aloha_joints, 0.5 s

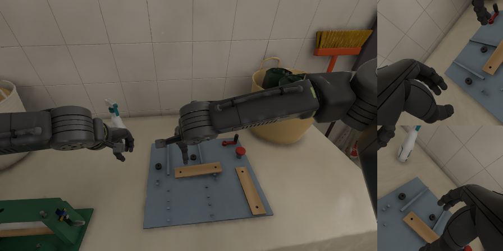R joints 111 27 -108 118 65 -68 89, 485 -16 281, -1 1 -100, 99 17 -1, 70, tips 13 -2 104, 20 81 105, 5 81 105, -9 34 55, -18 34 49. L joints 118 54 -118 127 65 -58 68, 484 153 283, 0 0 -100, -97 24 0, 24, tips 12 -21 104, 20 -57 105, 5 -58 105, -9 -33 55, -18 -33 50. Torso joints 743. Base. Camera 140 -9 660, 77 -6 -63, -8 -100 0
[2.062, 0.942, -2.062, 2.213, 1.138, -1.006, 1.183, 0.29, 0.012, -0.021, 0.104, 0.020, -0.057, 0.105, 0.005, -0.058, 0.105, -0.009, -0.033, 0.055, -0.018, -0.033, 0.050, 1.938, 0.467, -1.893, 2.052, 1.128, -1.195, 1.560, 0.87, 0.013, -0.002, 0.104, 0.020, 0.081, 0.105, 0.005, 0.081, 0.105, -0.009, 0.034, 0.055, -0.018, 0.034, 0.049, 0.743, 0.000, 0.000, 0.000]

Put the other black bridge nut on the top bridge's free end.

[2.064, 0.952, -2.063, 2.217, 1.137, -1.004, 1.179, 0.30, 0.012, -0.021, 0.104, 0.020, -0.057, 0.105, 0.005, -0.057, 0.105, -0.009, -0.033, 0.055, -0.018, -0.033, 0.050, 1.939, 0.459, -1.891, 2.051, 1.129, -1.200, 1.565, 0.87, 0.013, -0.003, 0.104, 0.020, 0.081, 0.105, 0.005, 0.081, 0.105, -0.009, 0.034, 0.054, -0.018, 0.034, 0.049, 0.743, 0.030, -0.068, 0.030]
